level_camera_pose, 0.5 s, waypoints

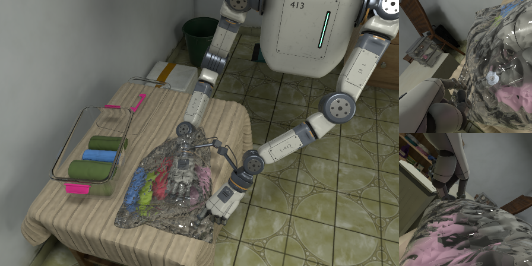R -65 938 603, -6 89 -46, -8 -46 -88, 0, tips 64 95 80, 24 81 105, 4 84 111, -13 78 106, -32 69 91. L 26 926 532, -8 100 -6, 77 10 63, 0, tips 33 -78 94, 29 -110 122, 5 -40 64, -10 -38 58, -22 -38 55. Camera 1458, -2 72 69, 100 2 0
R484734401494589454492454412000t500500500i500500500m500500500r500500500l500500500 L506731383492600494577510563000t500500500i500500500m500500500r500500500l500500500

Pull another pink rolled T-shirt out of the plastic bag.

Ri499499499m500501501l501500500 L506733383492599493577510564000t501500500l500501500
